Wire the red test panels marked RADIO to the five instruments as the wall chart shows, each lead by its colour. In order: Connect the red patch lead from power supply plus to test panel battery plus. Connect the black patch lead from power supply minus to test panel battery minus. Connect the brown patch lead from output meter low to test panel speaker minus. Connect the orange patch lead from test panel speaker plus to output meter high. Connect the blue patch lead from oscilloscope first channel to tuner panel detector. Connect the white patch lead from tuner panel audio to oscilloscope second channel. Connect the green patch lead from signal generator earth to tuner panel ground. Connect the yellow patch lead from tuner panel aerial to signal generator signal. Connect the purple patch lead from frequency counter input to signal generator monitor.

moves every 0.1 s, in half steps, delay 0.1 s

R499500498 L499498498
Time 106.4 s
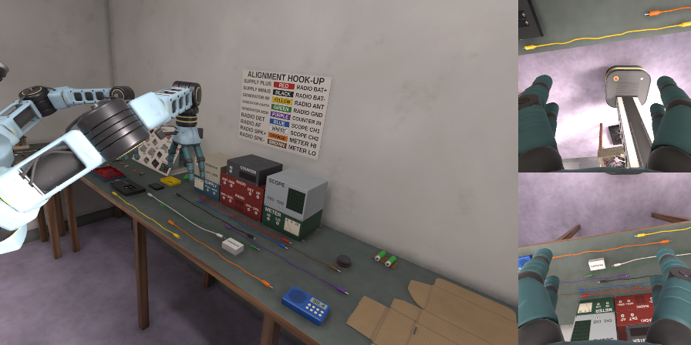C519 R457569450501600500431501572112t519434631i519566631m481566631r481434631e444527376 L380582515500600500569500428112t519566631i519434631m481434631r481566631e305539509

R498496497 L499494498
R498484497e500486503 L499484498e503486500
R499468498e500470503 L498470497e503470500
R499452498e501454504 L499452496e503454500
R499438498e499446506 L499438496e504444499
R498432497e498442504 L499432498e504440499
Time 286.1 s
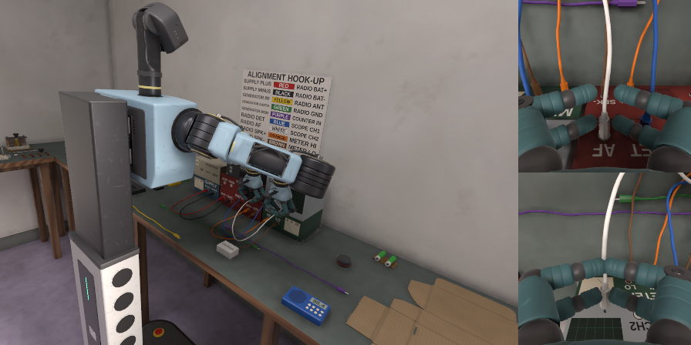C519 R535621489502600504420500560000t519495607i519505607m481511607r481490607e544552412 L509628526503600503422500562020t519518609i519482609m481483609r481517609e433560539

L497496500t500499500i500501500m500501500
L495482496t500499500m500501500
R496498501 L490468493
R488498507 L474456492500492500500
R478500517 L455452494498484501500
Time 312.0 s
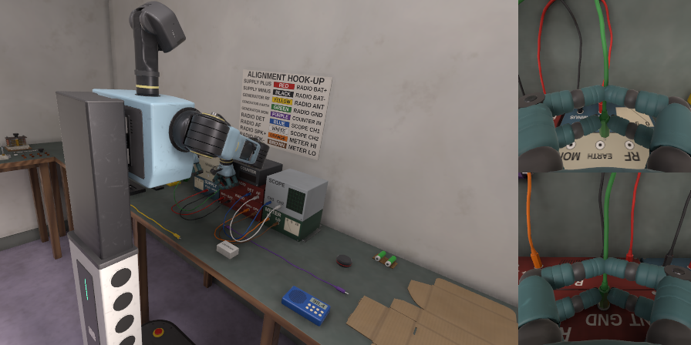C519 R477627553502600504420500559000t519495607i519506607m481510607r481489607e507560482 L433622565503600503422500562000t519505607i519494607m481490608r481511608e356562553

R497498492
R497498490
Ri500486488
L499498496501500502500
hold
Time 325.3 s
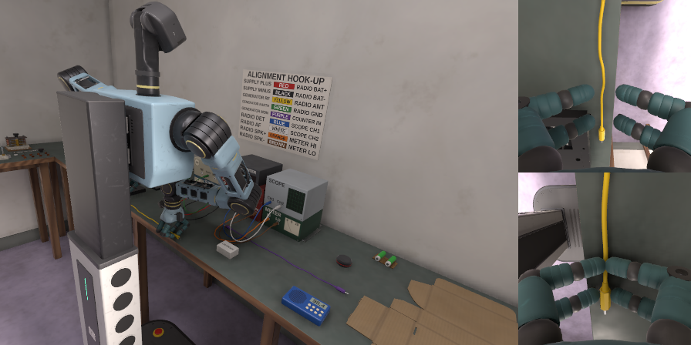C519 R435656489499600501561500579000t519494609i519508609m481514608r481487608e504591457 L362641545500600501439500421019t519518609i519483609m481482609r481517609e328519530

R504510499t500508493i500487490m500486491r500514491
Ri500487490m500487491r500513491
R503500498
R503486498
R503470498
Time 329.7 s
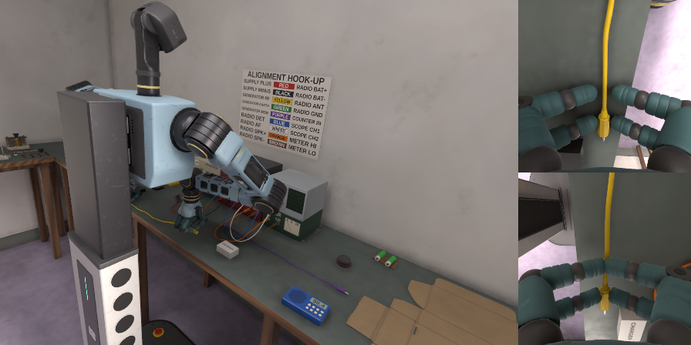C519 R454643481500600500558500581000t519495607i519507607m481511607r481489607e523583447 L362656547500600500445500417011t519513608i519487608m481486608r481513608e329533536

Lt500496501i500504501m500504501r500496501
Lt500496501m500499501r500501501
Lt500496501i500504501m500498501
Lt500496501i500504501
Lt500496501
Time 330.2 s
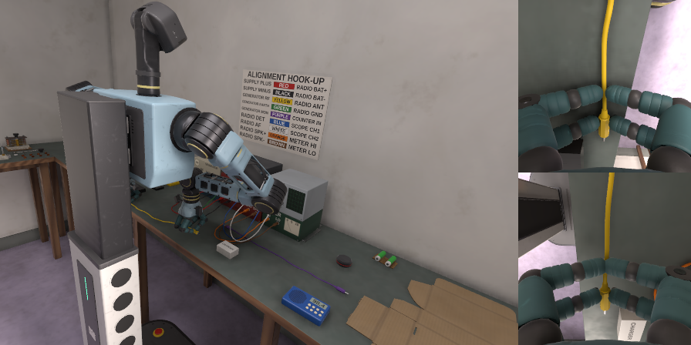C519 R454643481500600500558500581000t519495607i519507607m481511607r481489607e523583447 L362656547500600500445500417000t519507608i519491608m481487608r481512608e329533536

Lt500496501i500504501
Lt500499500i500502500m500502500r500498500
L499510498500500500500t500496497i500507495m500508496r500492496
Lt500493494i500512490m500513491r500487491
L499508498t500492494i500513490m500514491r500487491
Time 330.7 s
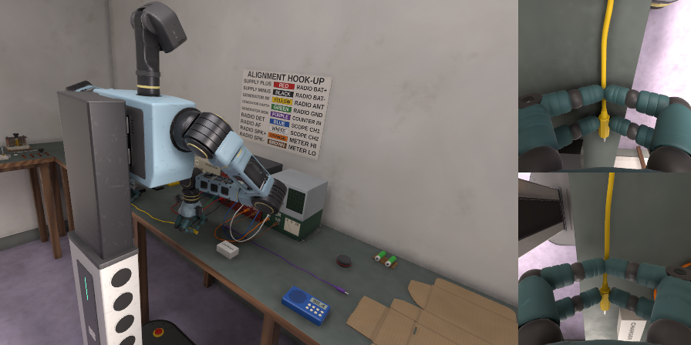C519 R454643481500600500558500581000t519495607i519507607m481511607r481489607e523583447 L362656547500600500445500417000t519506607i519493607m481488607r481511607e329533536

L500500500
L500486500m500512492
L500468500
L500452497
L499446496i500512491
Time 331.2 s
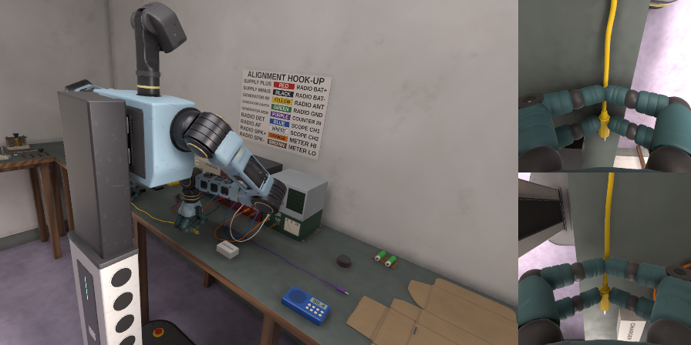C519 R454643481500600500558500581000t519495607i519507607m481511607r481489607e523584448 L362652547500600500445500417000t519505607i519494607m481489607r481510607e329529535

L499452496
L500466497
Lr500488491
Lm500512491
hold
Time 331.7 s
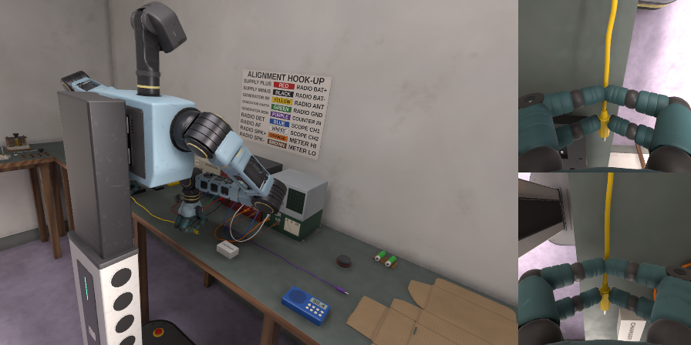C519 R454643481500600500558500581000t519495607i519507607m481511607r481489607e523583447 L362646547500600500445500417000t519505607i519494607m481489607r481510607e328524533

L500498497
hold
R500496497t500508494i500487489m500487490r500513490 L500496497t500491493i500513489m500514490r500487490
R499484498500496500500t500509493i500486488m500486489r500514489 L502482499500504500500i500514489m500514489r500486489
R498468501500490500500 L503464500500510500500m500515489r500485489
R499448506500484500500 L507440500500518500500i500514488
R500430510500478500500 L511420501501524502500e500438467
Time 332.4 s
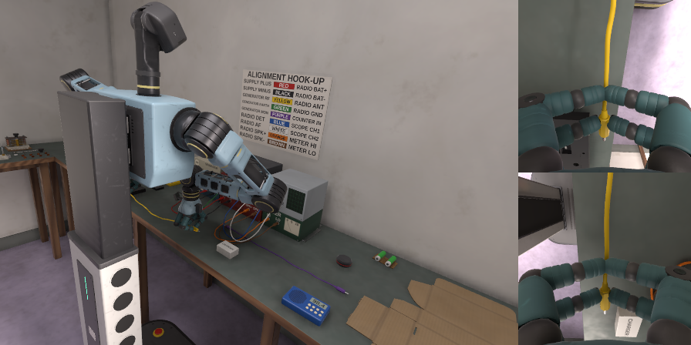C519 R454639482500600500554500584000t519495607i519506607m481511607r481490607e523582449 L362641547500600500441500419000t519505608i519494607m481489607r481510607e328519531

R502412519500472500500r500514489 L521404504501532502500t500490492m500515488r500485488e501428459
R502404532502464499500 L533394510501538502500
R509408554500460497500 L554398521500544500500
R512416574499458498500 L571410534500546500500
R513430586499458498500 L582426538500546500500
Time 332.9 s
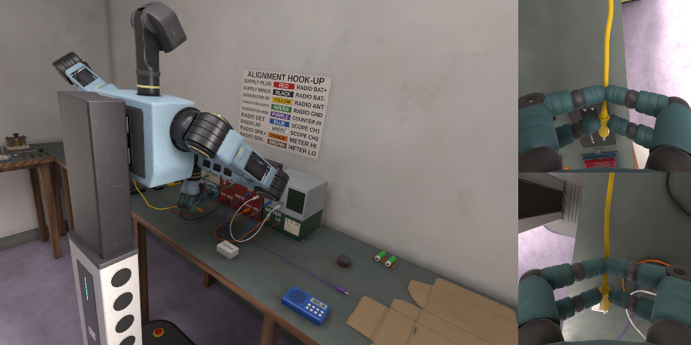C519 R455621490501600500532500595000t519495607i519506607m481511607r481490607e524575459 L370621551499600501422500438000t519505608i519494607m481489608r481510608e329507524

R507438588500458500500 L584438534502546499500
R499446581502456499500e486444561 L582444525502546499500
R493448573502456499500e487430563 L579446518503548500500
R488450567502456499500e482432559 L574448511503548500500
R486450564502458499500 L569450508502548499500
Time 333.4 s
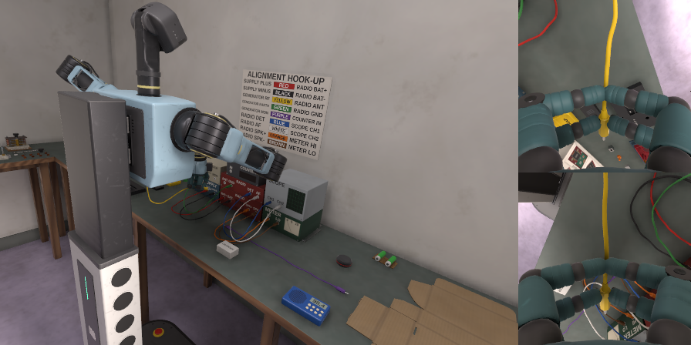C519 R455608509502600500497500600000t519495607i519506607m481511607r481490607e521562471 L388608557499600502404500471000t519505608i519494607m481489608r481510608e329512528

R482454559500458500500 L564456504502546499500
R481460555500458500500 L561462501502546499500
R487470555502456499500 L562470505502546499500
R492480559503456500500 L564480511502546499500
R500494563503456500500 L566494520503546500500
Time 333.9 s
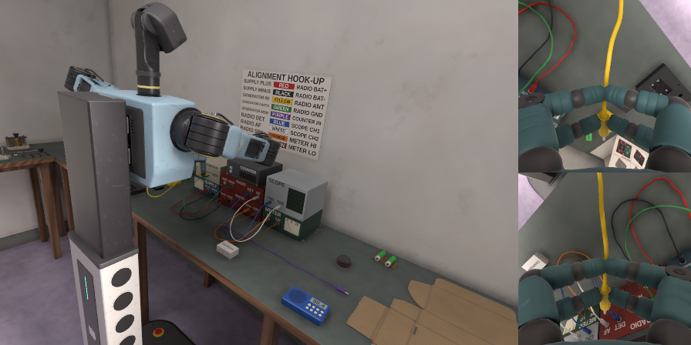C519 R452601522503600501466500594000t519495607i519506607m481511607r481490607e515555479 L401601559500600503400500505000t519505608i519494607m481489608r481510608e331523536

R506508566503458500500 L566508527503546500500
R511524567503458500500 L566522530503546500500
R516536566503458498500 L564536531502546499500
R520548565504458499500 L561548534502546499500
R523558566504458499500 L560556535504546499500
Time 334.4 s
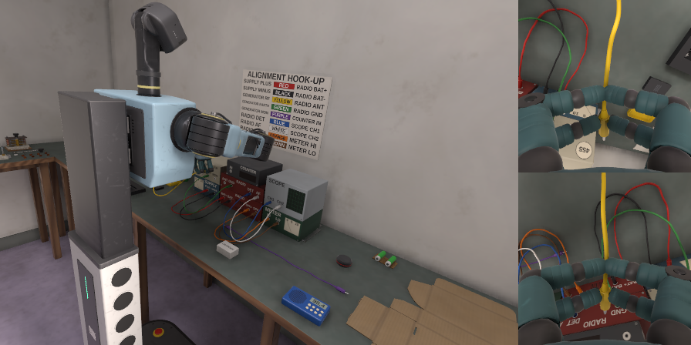C519 R454606535503600502442500581000t519495607i519506607m481511607r481490607e510554483 L414606566501600503406500534000t519505607i519494607m481489608r481510608e339548546

R530574568503460500500 L554560534504544499500
R534582567503462500500 L547562532504540499500
R535582559503470500500 L534556524504532499500
R534572547504478499500 L521546517502524499500
R526558533504486499500 L513532510502516499500
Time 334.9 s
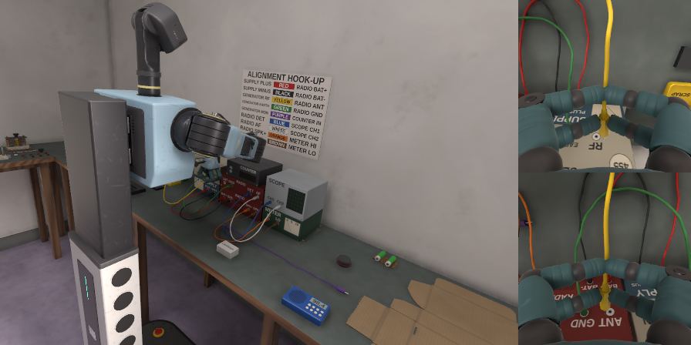C519 R460622549502600502423500564000t519495607i519506607m481511607r481490607e503558485 L423618572503600503419500558000t519505607i519494607m481489608r481510608e348561548

R520542523504492499500 L506522505
R511526511 L504512502
R508512504502498499500 L502506499503502500500
hold
hold
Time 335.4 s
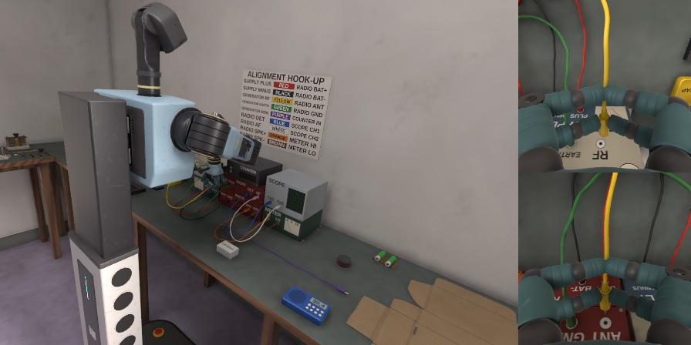C519 R463628552503600504421500561000t519495607i519506607m481511607r481490607e500560485 L424622573503600504421500562000t519505607i519494607m481489608r481510608e349563548

hold
R505494504
R510492510
R511492514
R511496514
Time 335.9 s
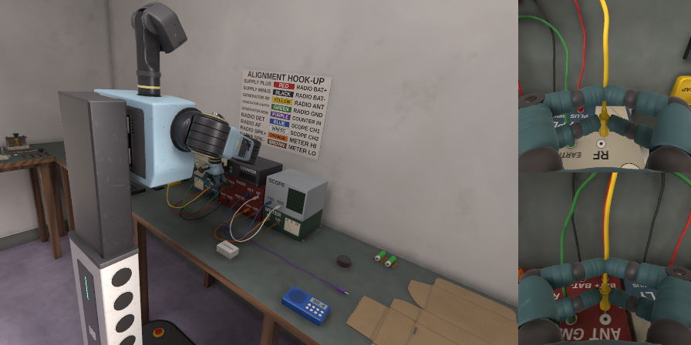C519 R464627554503600504421500561000t519495607i519506607m481511607r481490607e499559485 L424622573503600504421500562000t519505607i519494607m481489608r481510608e349563548

R511500511
R511504511
R512502509
R512500509
R513498510
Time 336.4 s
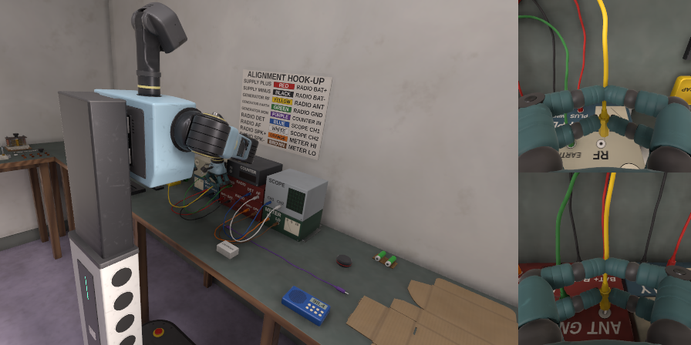C519 R466627557503600504421500561000t519495607i519506607m481511607r481490607e497559486 L424621573503600504421500562000t519505607i519494607m481489608r481510608e349563548

R514498512
R517498515
R515498516
hold
hold
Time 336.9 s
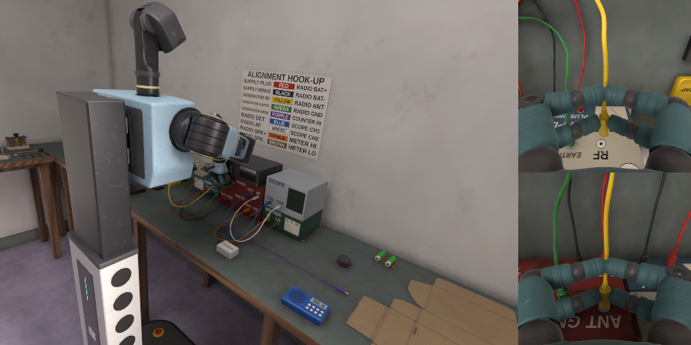C519 R468627559503600504421500561000t519495607i519506607m481510607r481490607e495558487 L423621573503600504421500562000t519505607i519494607m481489608r481510608e349563548

R504500499
R497500490
Rr500515488
hold
R497498492
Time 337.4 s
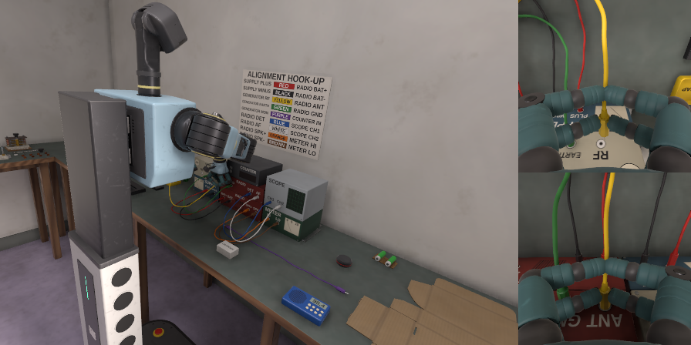C519 R468627559503600504421500561000t519495607i519506607m481510607r481490607e496558487 L424622573503600504421500562000t519505607i519494607m481489608r481510608e349563548

hold
hold
hold
R499498496
hold
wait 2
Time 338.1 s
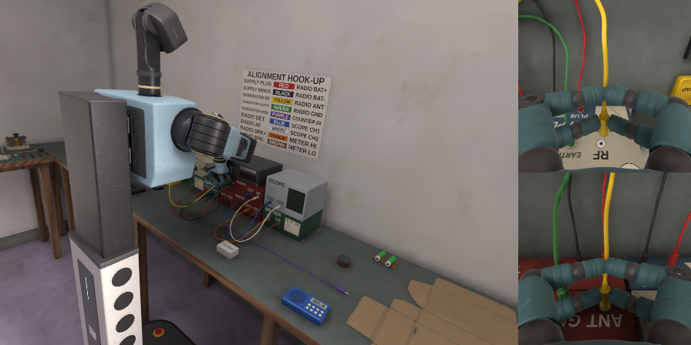C519 R468627559503600504421500561000t519495607i519506607m481510607r481490607e496558487 L424622573503600504421500562000t519505607i519494607m481489608r481510608e349563548

R499498496m500486489
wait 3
Ri500486489r500514489
Rt500503496i500492493m500491493r500509493
Rt500494501i500503500m500500499r500500499
Rt500488502i500511502m500506502r500493502
Rt500488502i500512502m500507502r500493501
Rt500490502i500511502m500507503r500493502
Rt500496501i500505501m500504502r500496501
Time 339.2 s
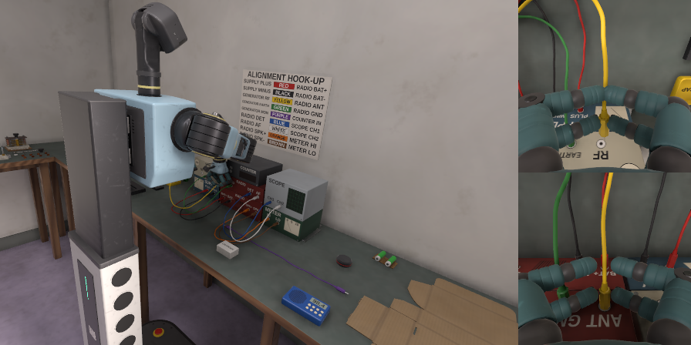C519 R468627559503600504421500561018t519483609i519517609m481517609r481483609e496558487 L424621573503600504421500562000t519505607i519494607m481489608r481510608e349563548

Rt500499500i500501500m500501500r500499500
R502496496t500501500
R498482491
R493466485500502500500
R491454475500508500500 L503498500
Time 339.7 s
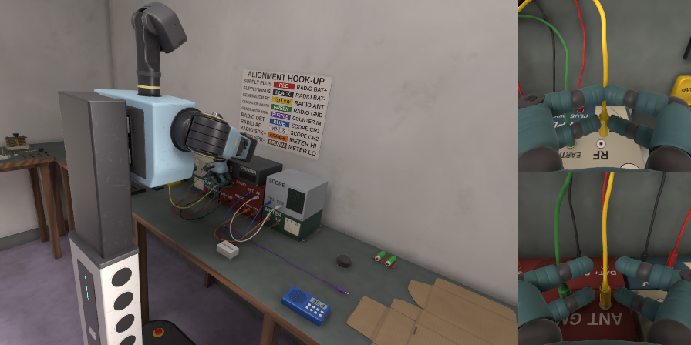C519 R467625558503600504421500561020t519482609i519518609m481518609r481482609e497558487 L424622573503600504421500562000t519505607i519494607m481489608r481510608e349563548

R492450463498516501500 L506500501
R493456452497528502500 L510500503
R496462442495536504500 L512502503
R497468437495542504500 L515506506
R497472437496542505500 L516514511
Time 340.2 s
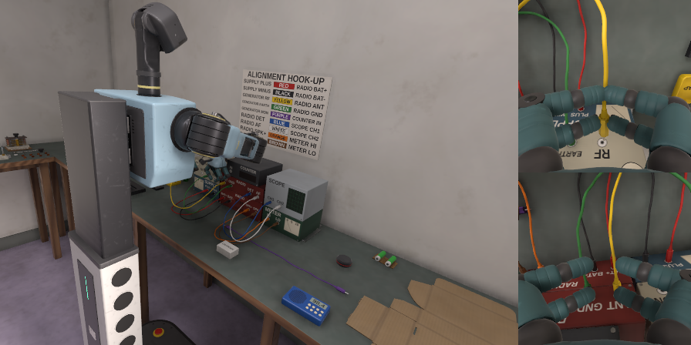C519 R466616549502600502434499575019t519482609i519518609m481517609r481482609e507557483 L425622574503600504421500562000t519505607i519494607m481489608r481510608e351564549

R496476442497538502500 L518522517
R494480449497532502500 L519526518
R495484461497524502500 L517524515
R497490470497518502500 L511518511
R498494481 L508510507502500499500
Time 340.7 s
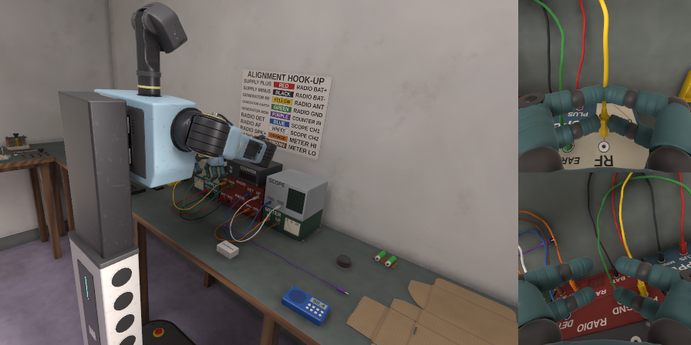C519 R465612539500600501453499588019t519482609i519518609m481517609r481482609e513558479 L429627578503600504421500562000t519505607i519494607m481489608r481510608e356568549

hold
hold
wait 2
L504496502
L509492508
L513492513
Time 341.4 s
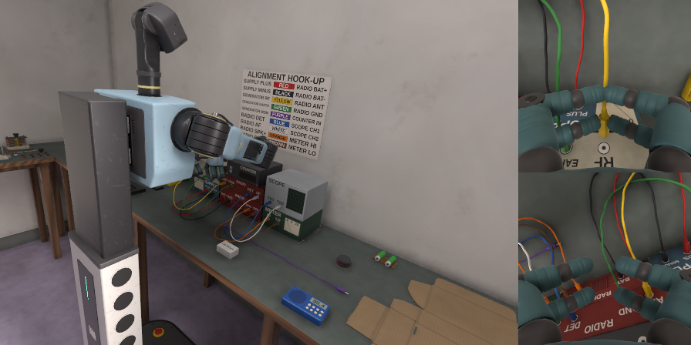C519 R465612539500600500454500589019t519482609i519518609m481517609r481482609e514559479 L430628579503600504421500562000t519505607i519494607m481489608r481510608e357569550

L513496513
L513500513
L511504511
L510502510
L510500510
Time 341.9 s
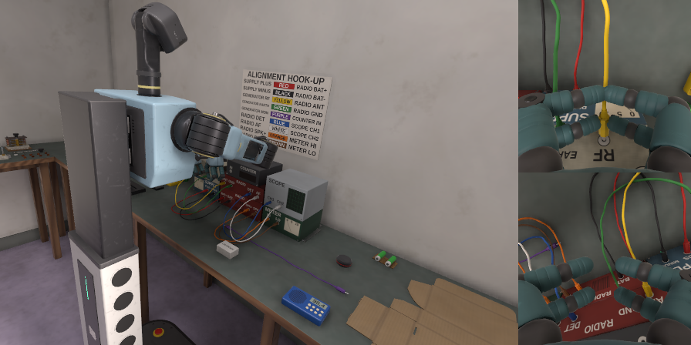C519 R465612539500600500454500589019t519482609i519518609m481517609r481482609e514559479 L432628583503600504421500562000t519505607i519494607m481489608r481510608e360570551

L511498511
L513498513
L515498516
L515498516
hold
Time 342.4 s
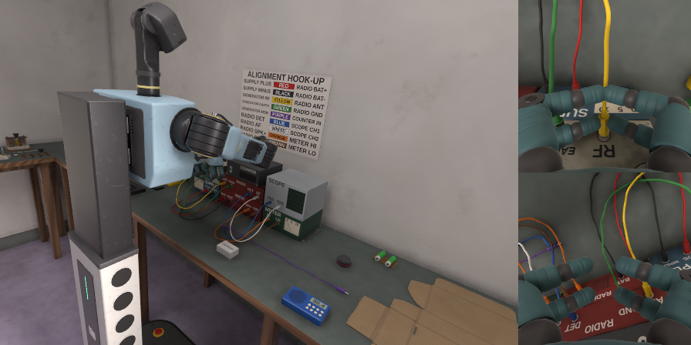C519 R465612538500600500454500589019t519482609i519518609m481517609r481482609e513559479 L434628584503600504421500562000t519505607i519494607m481489608r481510608e363571551

hold
L500498500
L495498494
L494498492
hold
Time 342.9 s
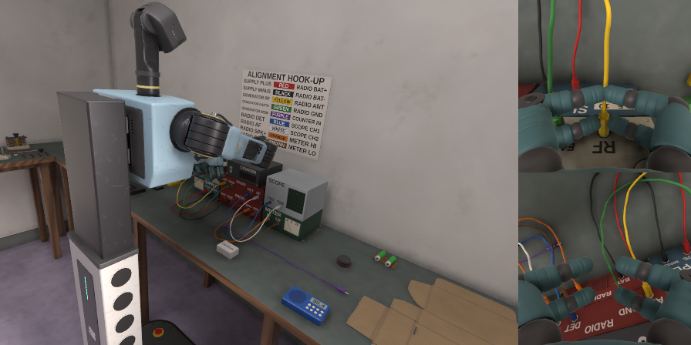C519 R465612539500600500454500589019t519482609i519518609m481517609r481482609e513559479 L434628585503600505422500562000t519505607i519494607m481489608r481510608e363571551

L497498492
hold
hold
hold
L499498496
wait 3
Lt500492493i500513489m500514489r500486489
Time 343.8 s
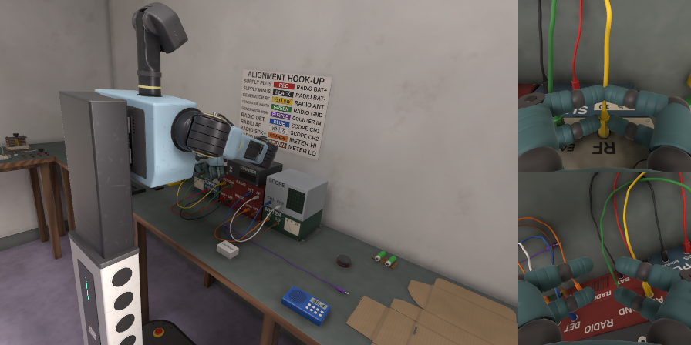C519 R465612539500600500454500589019t519482609i519518609m481517609r481482609e514559479 L434628585503600504421500562000t519505607i519494607m481489608r481510608e362571551

Lt500498497i500506495m500508494r500492494
Lt500508500i500494500m500499499r500502499
Lt500512502i500488502m500494501r500507501
Lt500512502i500487502m500493501r500508501
Lm500493502r500507502
Lt500503500i500496501m500497501r500503501
hold
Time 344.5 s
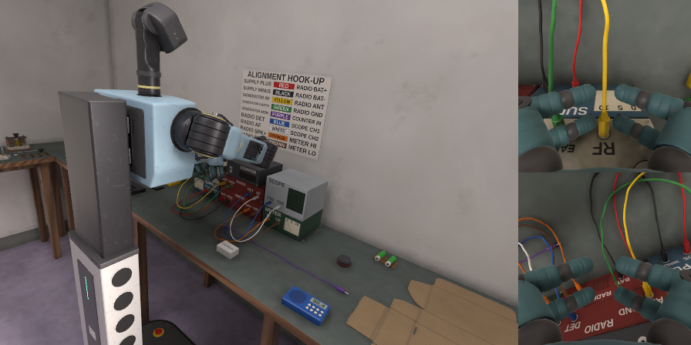C519 R465612538500600500454500589019t519482609i519518609m481517609r481482609e513559479 L434628585503600504421500562021t519518609i519482609m481482609r481518609e362571551

L499492496t500499500i500501500m500501500
L496476491r500499500
R506498488500502500500 L491462484500496500500
R521498471500510500500 L487454477498490501500
R540498447500518500500 L487454467497480500500
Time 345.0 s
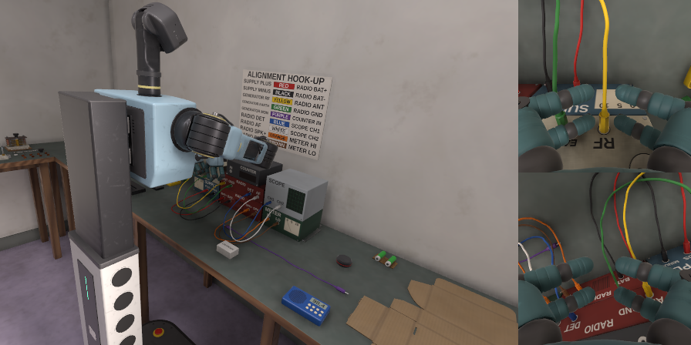C519 R465612538500600500454500589019t519482609i519518609m481517609r481482609e515559478 L433624583503600505421500561019t519517609i519483609m481482609r481518609e360569551

R563498424500526500500 L487458460496470501500
R577496406500530500500 L488466454497462502500
R585496397500534500500 L488470451495458504500
R587496393497536500500 L488472451495456504500
R587498393497536500500 L491472449494456502500
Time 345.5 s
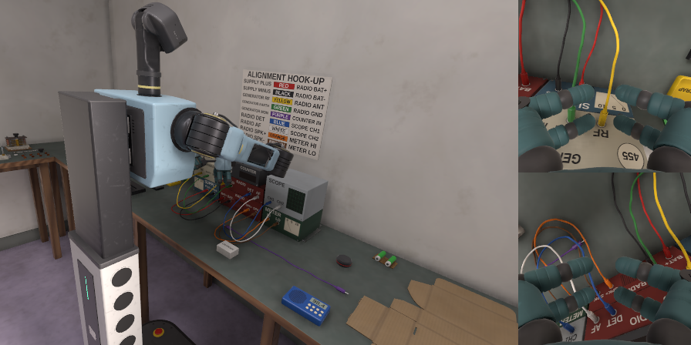C519 R479612521500600501473499596019t519482609i519518609m481517609r481482609e531561461 L430616575501600503409500541019t519517609i519483609m481483609r481517609e357567550

R586500396497536500500e564490386 L494476446496454501500
R586502401497536500500 L502482440496454501500
R584504405497536500500 L513486435496452501500
R581508412497536500500 L525492431496452501500
R579512419497534500500 L534496426497452500500
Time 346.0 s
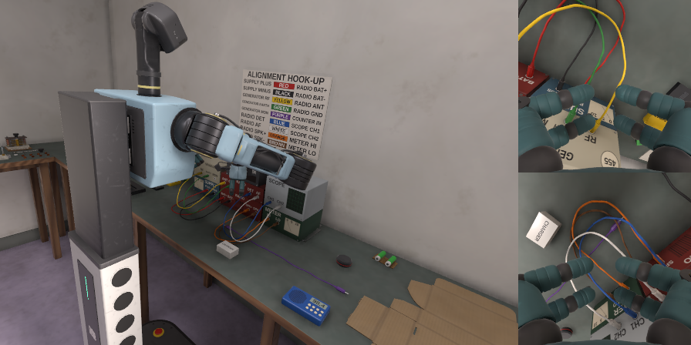C519 R498612499499600501501499600019t519482609i519518609m481517609r481482609e542559436 L431612562500600500400500505019t519517609i519483609m481483609r481517609e357569549

R577514423497534500500 L542500423500452500500e540520507
R574514428499532498500 L546502422500454500500e545510513
R572514430499532498500 L548504421500454500500e550502519
R573514431499532498500 L548504421499452498500e555506516
R573516431498532501500 L549504419499452498500e560510512
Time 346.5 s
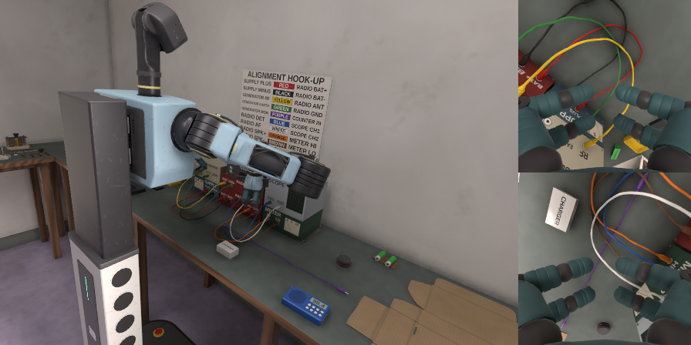C519 R513615486500600501522499597019t519482609i519518609m481517609r481482609e544554414 L440612548500600501403500474019t519517609i519483609m481483609r481517609e366572552

R573514431500532500500 L549504419499452498500e564508511
R572514432499532498500 L549504419499452498500e567502512
R572514432499532498500 L548504421499452498500e570498512
R570514434499530498500 L546504422499454498500e571494511
R567514436500530500500 L544504426497456500500e572492508
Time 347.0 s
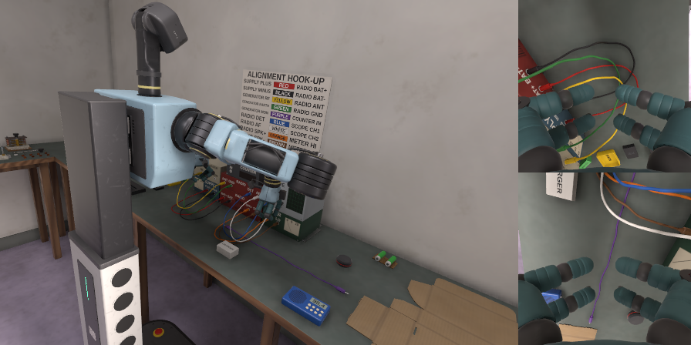C519 R528618472500600500544500590019t519482609i519518609m481517609r481482609e541546396 L450613531500600501418500442019t519517609i519483609m481483609r481517609e381573554

R561512441500526500500 L539504432497460500500e568490506
R552510450499524498500 L532504443499464498500e558492501
R541508461499518498500 L526502455499472498500e545500496
R527504472499514498500 L518500468499480498500e532504493
R513502485 L508500481
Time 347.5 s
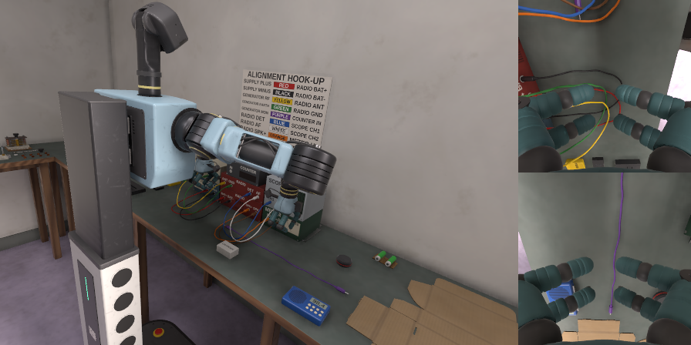C519 R540621461500600500559500581019t519482609i519518609m481517609r481482609e537540388 L458614518500600500436500423019t519517609i519483609m481483609r481517609e393572554

hold
hold
hold
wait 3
R494498502 L497500502
hold
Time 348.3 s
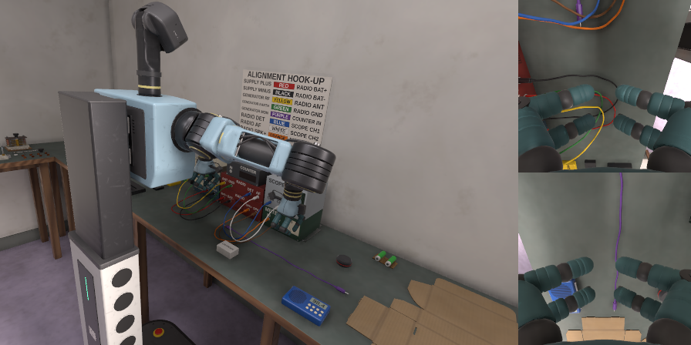C519 R542621460500600500561500579019t519482609i519518609m481517609r481482609e537539388 L459614517500600500439500421019t519517609i519483609m481483609r481517609e393573554

hold
L496500501
hold
hold
hold
B500495499
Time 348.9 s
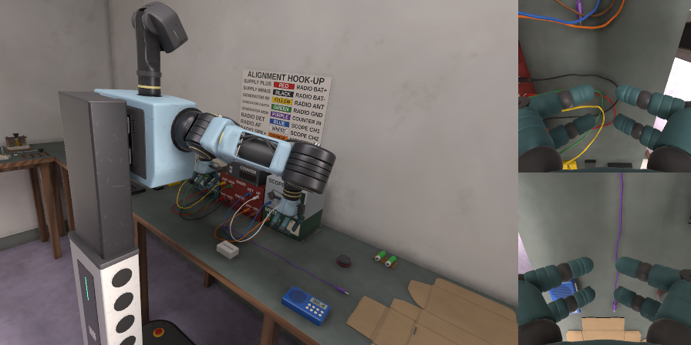C519 R541621460500600500561500579019t519482609i519518609m481517609r481482609e537540388 L459615517500600500439500421019t519517609i519483609m481483609r481517609e393572554

B500484499
B500470500
B501458500
L508498491 B501450499
B500445499
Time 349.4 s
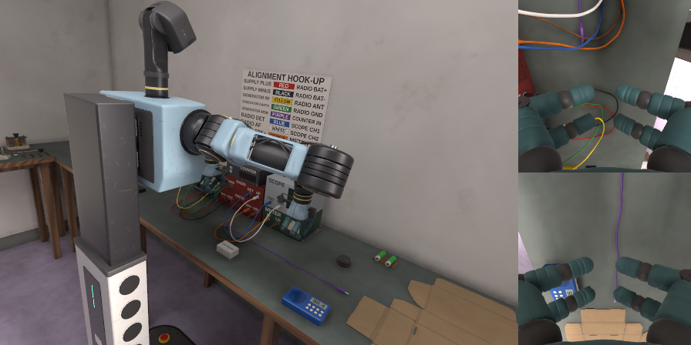C519 R554621450500600500561500579019t519482609i519518609m481517609r481482609e550540378 L472615507500600500438500421019t519517609i519483609m481483609r481517609e407573544

B500445499
B500448499
B500456499
B500466500
B500479500
